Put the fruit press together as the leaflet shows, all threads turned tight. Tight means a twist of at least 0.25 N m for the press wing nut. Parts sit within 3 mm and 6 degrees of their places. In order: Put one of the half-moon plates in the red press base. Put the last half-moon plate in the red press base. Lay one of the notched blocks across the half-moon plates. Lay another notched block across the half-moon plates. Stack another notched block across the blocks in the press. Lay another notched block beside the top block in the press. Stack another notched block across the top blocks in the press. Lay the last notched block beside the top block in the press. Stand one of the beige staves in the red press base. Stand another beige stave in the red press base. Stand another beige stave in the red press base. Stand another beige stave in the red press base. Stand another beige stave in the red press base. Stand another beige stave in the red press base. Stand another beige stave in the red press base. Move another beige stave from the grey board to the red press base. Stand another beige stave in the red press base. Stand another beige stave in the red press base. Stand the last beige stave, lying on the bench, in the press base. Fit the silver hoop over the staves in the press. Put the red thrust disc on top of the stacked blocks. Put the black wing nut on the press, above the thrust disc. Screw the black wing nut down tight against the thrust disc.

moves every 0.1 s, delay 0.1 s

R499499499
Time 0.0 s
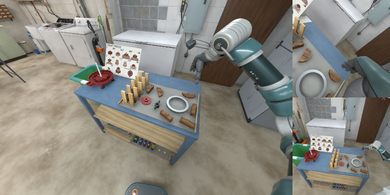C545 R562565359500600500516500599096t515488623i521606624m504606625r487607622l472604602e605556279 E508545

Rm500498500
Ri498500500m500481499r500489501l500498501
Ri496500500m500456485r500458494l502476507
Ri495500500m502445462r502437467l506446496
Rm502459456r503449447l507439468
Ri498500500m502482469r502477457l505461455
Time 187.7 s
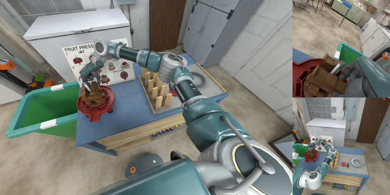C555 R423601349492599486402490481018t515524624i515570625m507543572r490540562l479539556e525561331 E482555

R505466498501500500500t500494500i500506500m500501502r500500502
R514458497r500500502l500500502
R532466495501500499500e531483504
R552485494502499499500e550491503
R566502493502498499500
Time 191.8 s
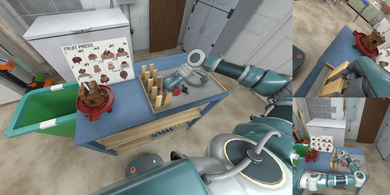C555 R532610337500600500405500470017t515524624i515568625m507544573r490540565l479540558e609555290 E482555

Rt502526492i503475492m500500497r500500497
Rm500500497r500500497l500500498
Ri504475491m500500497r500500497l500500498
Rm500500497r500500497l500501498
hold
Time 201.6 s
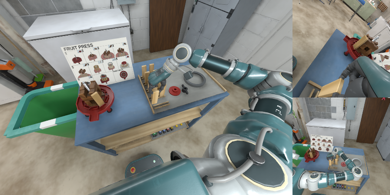C554 R512601334500600500403500475017t515524624i515567625m506544563r490541557l478541551e602558301 E482555

R434490518501515499500
R434490518501516500500
R434491517501516500500
R434491518501516500500
R434490518501515500500e445494527
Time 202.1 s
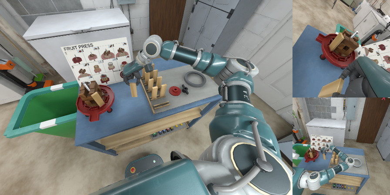C555 R477595345501600499400501503017t515524624i515567625m506545562r490543556l478542551e580559320 E482555

R434491519501515500500e442491523
R435490519501516501500e442491518
R435491518501516501500e438490514
R436491518502515500500
R440492517502514500500
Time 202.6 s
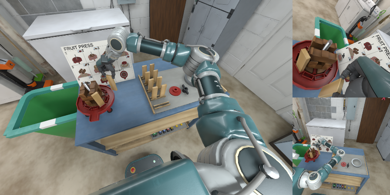C555 R444590355500600499404501530017t515524624i515567625m506545562r490543556l478542551e550554331 E482555

R454498513501511500500
R470504508501508500500
R487505504
R496502501
R500500499501500501500
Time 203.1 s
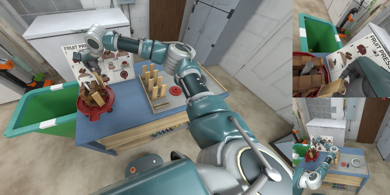C555 R428590361501600499410501543017t515524624i515567625m506545562r490543556l478542551e529552332 E482555

hold
hold
R495504493500500499500
R491509488499500499500
R492513488499500499500
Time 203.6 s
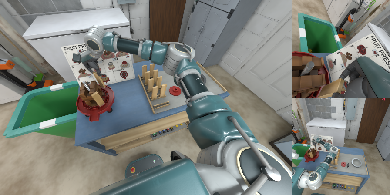C555 R426591360501600500410501543017t515524624i515567625m506545562r490543556l478542551e528552332 E482555

R497514494
R500515498
R500515499
R499510499
hold
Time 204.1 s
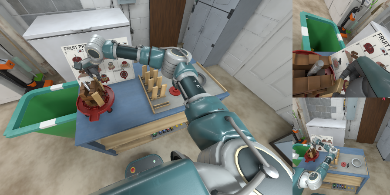C555 R425598358501600499410502543017t515524624i515567625m506545562r490543556l478542551e527556332 E482555

hold
Rt502520494i503481494
Rt501507499i501493499
R499500499t500499500i500501500
Rt500499500i500501500
Rt500498500i500502500
Rt500498500i500502500
Rt500495500i500506500m500499502r500499501l500499501
Rt500496500m500499506r500500503
Rt500499500r500499504l500499504
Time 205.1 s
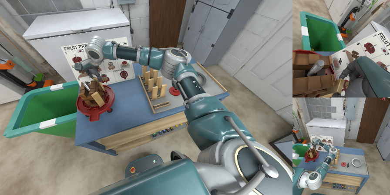C555 R425599358501600499410501543023t514520624i515571626m506545563r490543556l478541551e527556332 E482555

Rm500500506r500497505
Rm500500506r500498506l501499506
hold
R500497499r500501503l501499504
R500487499m500500502r500500502l500500502e498490501
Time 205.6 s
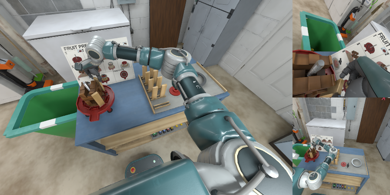C555 R425599358501600499410501543026t515518624i515575626m506544572r490540564l479539557e527556332 E482555

R503477500500501500500t500503500i500496500
R520480505500506500500t501503500i501496500
R540490512500511500500t501511498i501489498m500500498r500500499l500500499
R556499518500514500500t500503500i500498500m499500500r500500501l501500500
R561503520500515500500t501507499i501492499m500500499r500500499l501500500e551500498
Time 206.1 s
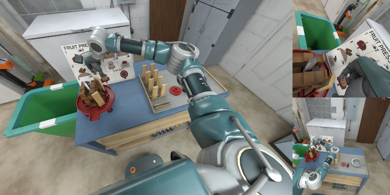C555 R433591361501600499413501550019t515523624i515570625m506544574r490540566l478539559e535551333 E482555

R563506521500516500500t500497501i500503501m500500501r500500501l500500501
R562505520500516500500
R562506520500516499500m500500501
R561505520501517499500e543501487
R561506521500517500500e543501484
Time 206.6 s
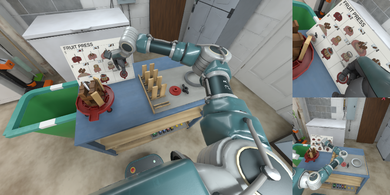C555 R465593371500600499430501572018t515524624i516570626m506544574r490540566l478539560e560553329 E482555

R562505521500516500500e542500482
R563506521500516499500e539501481
R562505520501516499500e533501482
R560504519500516499500e531500481
R555505518500515500500e525501483
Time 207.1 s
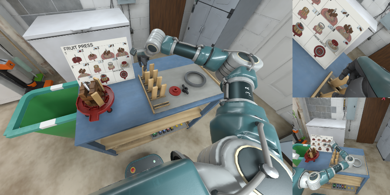C555 R497597382500600500454500589019t515523624i516570626m506544574r490540566l478539560e580553320 E482555

R542508514501511500500e518502487
R527511508501507499500
R512508503
R503502500
R499500499500500500500
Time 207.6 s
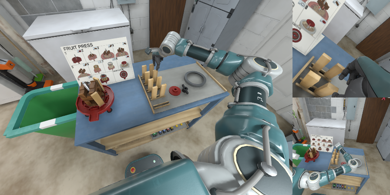C555 R516601388500600500470500595019t515523624i516570626m506544574r490540566l478539560e589554314 E482555

R499499498
R499500498t500503500i500497500
R498507498t500507499i500494499r500500499l501500499
R498514498t500503500i500498500r500499500l501500500
R498518498r500499500
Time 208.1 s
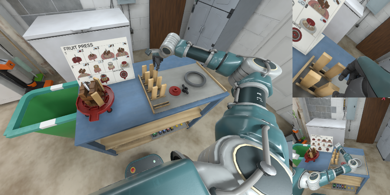C555 R516603388500600500470500595013t515527624i516566625m506544574r490540566l479539559e589555314 E482555

R499517498i499501500r500500501
R499511498r500501500
hold
hold
Rt500503500i500498500
Rt500505500i500496500
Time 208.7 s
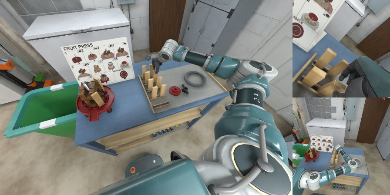C555 R516609388500600500470500595013t515527624i515567625m506544574r490540566l479539560e589557314 E482555

Rt500505500i500496500
Rt500505500i501495500
Rt500504500i501495500
Rt500504500
Rt500504500i500496500
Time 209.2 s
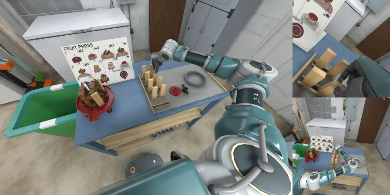C555 R515609388500600500470500595003t515534625i516560625m506544574r490540566l479539560e589557314 E482555

hold
Rt500509497i501491497m500500499r500500499l500500499
Rt502518493i503482493m500500497r500500497l500500497
Rt503525489i505476489
Rm500500497r500500497l501500497
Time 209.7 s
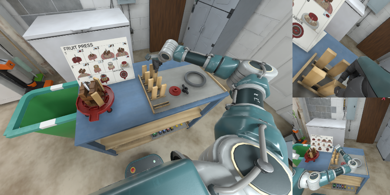C555 R516609388500600500470500595000t515537624i516558625m506544572r490540564l479539558e589557314 E482555

Rt503524490i505476489m500500497r500500497l501500498
Rm500500497l500500498
Rm500500497r500500497l500500498
R499497498
R499486499m500500497r500500497l500501498
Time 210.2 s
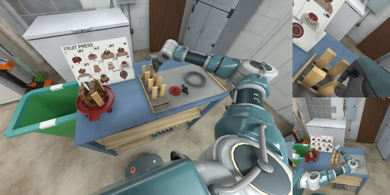C555 R515609388500600500470500595000t515537624i516558625m506544568r490540560l479539554e589557314 E482555

R499472499
R500458499
R499449498m500500497r499501498l500501498e499482502
R499442499e498479503
R497439498e495479504
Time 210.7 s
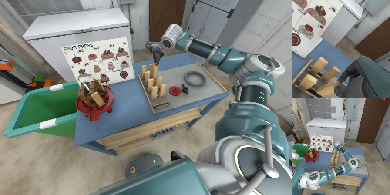C555 R515591388500600500470500595000t515537624i516558625m507544564r490541557l479541552e589553314 E482555

R490441493500496500500m500501499r500502499l500501499e490481507
R479446486500492500500e488483508
R464462476500485500500e486488509
R450480467500479500500e484492510
R443500462500476499500
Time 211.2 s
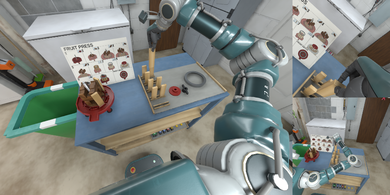C555 R505567381500600500456500590000t515537624i516558625m507545563r490543556l478542551e584543318 E482555

R442510461500475500500
R442515461499475500500
R442517460499475500500
R441517460500476501500e470507514
R441516460500476501500e468506513
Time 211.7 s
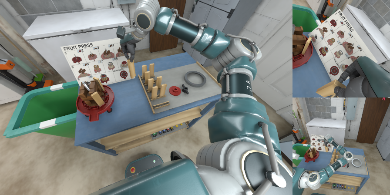C555 R475572362501600500422501562000t515537624i516558625m507545563r490543556l478542551e572545325 E482555

R442516460500475501500
R442517461500475500500
R444517462500476500500
R448519465500478500500
R464523475500485501500e471512503
